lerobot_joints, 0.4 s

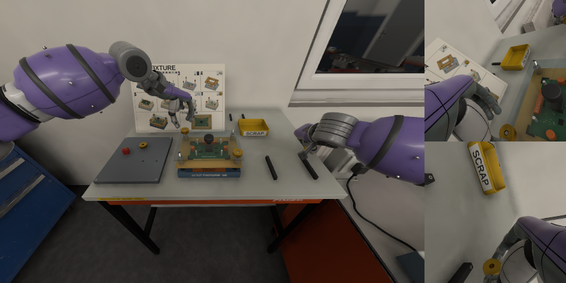R joints 114 64 -91 108 34 -70 34, 590 -360 45, 12 -56 -82, 98 20 0, 11, tips 15 28 124, 15 65 125, 6 44 69, -10 40 61. L joints 121 40 -76 90 82 -66 10, 618 100 146, 0 0 -100, -77 64 0, 37, tips 15 -20 125, 24 -73 125, 6 -72 125, -10 -40 66. Torso joints 318. Base. Head 0 40. Camera 200 0 408, 76 0 -65, 0 -100 0
{"right_j1.pos": 114.0, "right_j2.pos": 64.3, "right_j3.pos": -90.9, "right_j4.pos": 108.1, "right_j5.pos": 33.7, "right_j6.pos": -69.9, "right_j7.pos": 33.6, "right_grip.pos": 12, "right_thumb_x.pos": 15.0, "right_thumb_y.pos": 28.4, "right_thumb_z.pos": 124.0, "right_index_x.pos": 14.9, "right_index_y.pos": 65.3, "right_index_z.pos": 125.0, "right_middle_x.pos": 6.5, "right_middle_y.pos": 43.8, "right_middle_z.pos": 68.7, "right_ring_x.pos": -10.2, "right_ring_y.pos": 40.3, "right_ring_z.pos": 60.7, "left_j1.pos": 121.2, "left_j2.pos": 40.2, "left_j3.pos": -76.0, "left_j4.pos": 89.8, "left_j5.pos": 81.7, "left_j6.pos": -65.9, "left_j7.pos": 10.4, "left_grip.pos": 39, "left_thumb_x.pos": 15.1, "left_thumb_y.pos": -20.4, "left_thumb_z.pos": 124.7, "left_index_x.pos": 23.7, "left_index_y.pos": -72.7, "left_index_z.pos": 124.9, "left_middle_x.pos": 6.4, "left_middle_y.pos": -72.3, "left_middle_z.pos": 124.8, "left_ring_x.pos": -9.8, "left_ring_y.pos": -39.8, "left_ring_z.pos": 65.7, "t1.pos": 318.1, "forward.pos": 0.0, "left.pos": 0.0, "turn_left.pos": 0.0, "pan.pos": 0.0, "tilt.pos": 40.3}

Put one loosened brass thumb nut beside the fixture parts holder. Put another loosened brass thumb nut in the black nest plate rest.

{"right_j1.pos": 113.8, "right_j2.pos": 68.1, "right_j3.pos": -85.8, "right_j4.pos": 108.1, "right_j5.pos": 49.7, "right_j6.pos": -63.0, "right_j7.pos": 33.5, "right_grip.pos": 0, "right_thumb_x.pos": 16.3, "right_thumb_y.pos": 47.5, "right_thumb_z.pos": 118.2, "right_index_x.pos": 17.6, "right_index_y.pos": 47.8, "right_index_z.pos": 119.3, "right_middle_x.pos": 6.5, "right_middle_y.pos": 43.8, "right_middle_z.pos": 65.2, "right_ring_x.pos": -10.2, "right_ring_y.pos": 41.5, "right_ring_z.pos": 57.0, "left_j1.pos": 121.2, "left_j2.pos": 40.2, "left_j3.pos": -76.0, "left_j4.pos": 89.8, "left_j5.pos": 81.7, "left_j6.pos": -65.9, "left_j7.pos": 10.4, "left_grip.pos": 39, "left_thumb_x.pos": 15.2, "left_thumb_y.pos": -20.4, "left_thumb_z.pos": 124.8, "left_index_x.pos": 23.7, "left_index_y.pos": -72.8, "left_index_z.pos": 124.9, "left_middle_x.pos": 6.4, "left_middle_y.pos": -71.6, "left_middle_z.pos": 124.8, "left_ring_x.pos": -9.8, "left_ring_y.pos": -39.8, "left_ring_z.pos": 65.2, "t1.pos": 318.1, "forward.pos": -0.2, "left.pos": 0.1, "turn_left.pos": 0.0, "pan.pos": 0.0, "tilt.pos": 40.3}
